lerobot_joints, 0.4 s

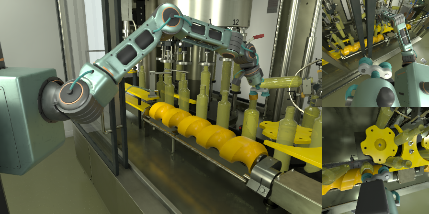R joints 139 29 -52 67 -12 -35 -7, 486 -800 430, 21 -47 -86, -59 -76 27, 0. L joints 147 30 101 85 59 -54 106, 381 20 806, 12 -79 -60, -99 -6 -11, 40. Torso joints 837. Camera -477 -585 666, 93 19 -31, 20 -98 0
{"right_j1.pos": 138.5, "right_j2.pos": 29.0, "right_j3.pos": -52.3, "right_j4.pos": 67.2, "right_j5.pos": -12.3, "right_j6.pos": -35.0, "right_j7.pos": -7.0, "right_grip.pos": 0, "left_j1.pos": 146.7, "left_j2.pos": 30.1, "left_j3.pos": 101.2, "left_j4.pos": 85.3, "left_j5.pos": 59.4, "left_j6.pos": -53.6, "left_j7.pos": 106.0, "left_grip.pos": 100, "t1.pos": 836.9}

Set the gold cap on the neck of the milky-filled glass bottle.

{"right_j1.pos": 134.6, "right_j2.pos": 33.2, "right_j3.pos": -49.5, "right_j4.pos": 55.5, "right_j5.pos": -13.4, "right_j6.pos": -50.5, "right_j7.pos": -6.9, "right_grip.pos": 0, "left_j1.pos": 146.7, "left_j2.pos": 30.3, "left_j3.pos": 101.2, "left_j4.pos": 85.4, "left_j5.pos": 59.5, "left_j6.pos": -53.7, "left_j7.pos": 106.0, "left_grip.pos": 100, "t1.pos": 836.9}
